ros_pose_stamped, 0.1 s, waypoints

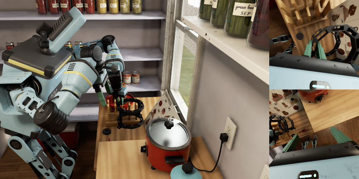R 443 -235 490, 26 0 -97, 0 -100 0, 110. L 457 114 255, 9 22 -97, 94 -34 1, 16. Base. Camera 638 -1146 1004, -6 89 -46, 100 8 1
right_pose: {position: {x: 0.4433, y: -0.2345, z: 0.4902}, orientation: {x: 0.991, y: 0.001, z: 0.130, w: 0.000}}
right_gripper: {position: 0.1100}
left_pose: {position: {x: 0.4567, y: 0.1136, z: 0.2545}, orientation: {x: -0.813, y: -0.570, z: -0.104, w: 0.065}}
left_gripper: {position: 0.0165}
base: {forward: 0.0000, left: 0.0000, turn_left: 0.000}

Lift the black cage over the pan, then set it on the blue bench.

right_pose: {position: {x: 0.4423, y: -0.2333, z: 0.4912}, orientation: {x: 0.992, y: 0.001, z: 0.130, w: 0.001}}
left_pose: {position: {x: 0.4650, y: 0.1096, z: 0.2070}, orientation: {x: -0.827, y: -0.549, z: -0.109, w: 0.057}}
left_gripper: {position: 0.0084}
base: {forward: -0.0001, left: -0.0001, turn_left: 0.000}
